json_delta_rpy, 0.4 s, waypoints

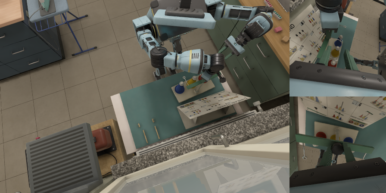R 541 -1 1051, 0 -2 -100, 48 -88 2, 32. L 470 105 1129, 13 -75 -65, -99 -17 0, 38. Base. Camera 826 -434 2037, -30 3 -95, 34 94 -7

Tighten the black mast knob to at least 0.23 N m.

{"right": {"position": {"x": 0.8, "y": -0.7, "z": 0.0}, "rotation": {"roll": 0.4, "pitch": -0.6, "yaw": -44.6}, "grip": 0.01}, "left": {"position": {"x": 0.1, "y": -0.1, "z": 0.0}}, "base": {"forward": 0.2, "left": 0.1, "turn_left": 0.0}}
